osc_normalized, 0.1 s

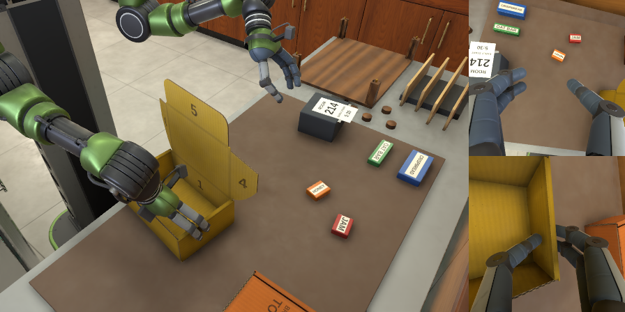R 592 -3 77, 45 41 -79, 87 1 50, 11, tips 0 -16 145, 12 16 146, -12 9 147. L 515 339 242, 58 13 -80, 26 -96 4, 59, tips 0 39 145, 12 -37 146, -12 -38 146. Base. Camera 995 -258 733, -54 49 -68, 67 74 0

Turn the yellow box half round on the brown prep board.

[0.000, 0.000, 0.000, 0.000, 0.000, 0.000, 1.00, 0.000, 0.046, -0.026, 0.000, -0.037, -0.014, 0.000, -0.036, -0.017, 0.000, 0.000, 0.000, 0.000, 0.000, 0.000, 0.06, 0.000, 0.000, 0.000, 0.000, 0.000, 0.000, 0.000, 0.000, 0.000, 0.000, 0.000, 0.000]
